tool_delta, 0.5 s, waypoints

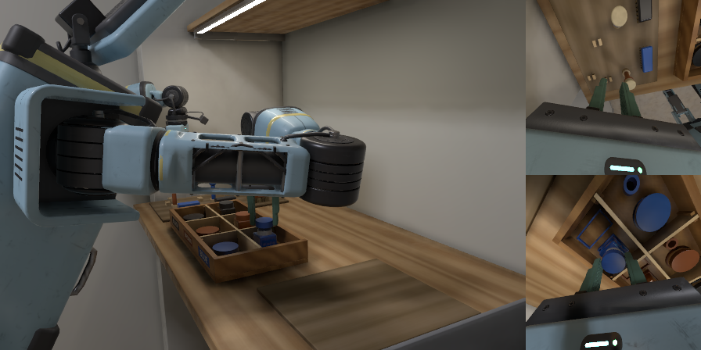R -7 276 879, 0 100 -1, -99 0 12, 40. L -276 203 1299, 0 100 0, -3 0 -100, 24. Base. Camera 358, -1 19 98, 100 4 0

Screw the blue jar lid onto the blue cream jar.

R501500514500500501495 B500501500
